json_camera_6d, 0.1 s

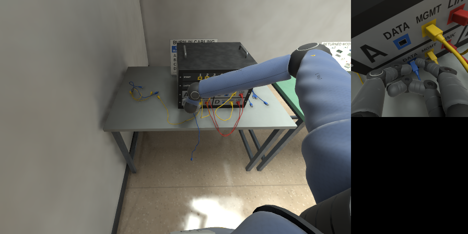R 111 -92 1062, 11 -13 98, 87 50 -3, 0, tips 0 -6 166, 15 23 177, -15 -25 119. Base. Head -14 46. Camera 1572, 0 -69 -73
{"arm": {"position": [0.111, -0.092, 1.062], "rotation": [0.485, -0.858, -0.170, 0.867, 0.497, -0.030], "gripper": 0.000, "thumb": [0.000, -0.006, 0.166], "index": [0.015, 0.023, 0.177], "middle": [-0.015, -0.025, 0.119]}, "base": [0.000, 0.000, 0.000], "head": [-0.239, 0.806]}

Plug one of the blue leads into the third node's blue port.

{"arm": {"position": [0.108, -0.090, 1.058], "rotation": [0.482, -0.860, -0.168, 0.871, 0.492, -0.020], "gripper": 0.000, "thumb": [0.000, -0.006, 0.165], "index": [0.015, 0.001, 0.169], "middle": [-0.015, -0.025, 0.119]}, "base": [0.000, 0.000, 0.001], "head": [-0.238, 0.806]}
